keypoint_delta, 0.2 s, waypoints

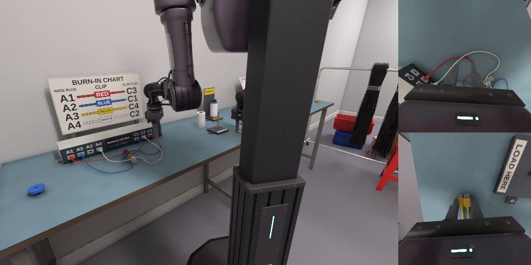R 250 436 1128, 0 100 0, -81 0 59, 28. L -205 353 881, 0 100 1, -8 1 -100, 29. Base. Camera 1230, 0 37 93, 100 1 0

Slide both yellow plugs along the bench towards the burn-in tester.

R484498478498500503505500497 L499500500499500500500500500 B500500500
